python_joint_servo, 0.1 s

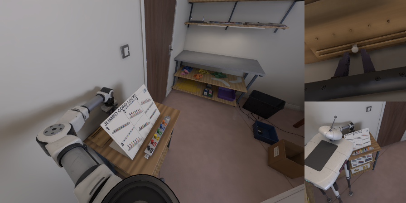R joints -48 89 102 73 97 76 106, 867 157 62, 11 13 -99, -73 68 1, 28. Torso joints 684. Base. Camera 251 -21 683, 72 -19 -66, -25 -97 0
arm.servo_j([-0.836, 1.554, 1.772, 1.269, 1.693, 1.330, 1.853])
arm.gripper.move(0.028)
torso.move(0.684)
base.move(0.000, 0.000, 0.000)

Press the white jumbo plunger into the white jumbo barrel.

arm.servo_j([-0.836, 1.555, 1.773, 1.272, 1.695, 1.329, 1.850])
